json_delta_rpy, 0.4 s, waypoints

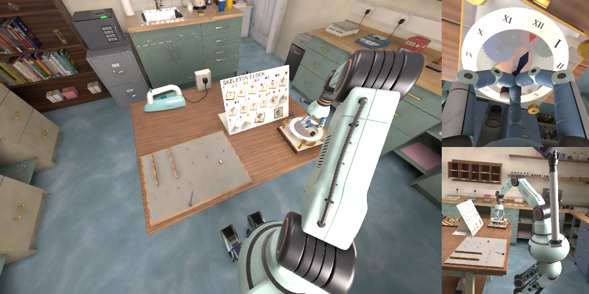R 350 -467 100, -1 -1 -100, -21 -98 1, 2, tips 0 -9 129, 8 4 130, -8 4 130. Base. Head -24 55. Camera 41 180 679, 52 -23 -82, -41 -91 0

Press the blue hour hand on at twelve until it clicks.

{"arm": {"position": {"x": -0.4, "y": 1.2, "z": -8.1}, "grip": 0.00, "thumb": {"thumb_x": 0.0, "thumb_y": 2.8, "thumb_z": -1.9}, "index": {"index_x": -7.1, "index_y": -3.1, "index_z": -5.4}, "middle": {"middle_x": 7.0, "middle_y": -3.0, "middle_z": -5.2}}, "base": {"forward": 0.0, "left": 0.1, "turn_left": 0.0}, "head": {"pan": 0.1, "tilt": -0.1}}
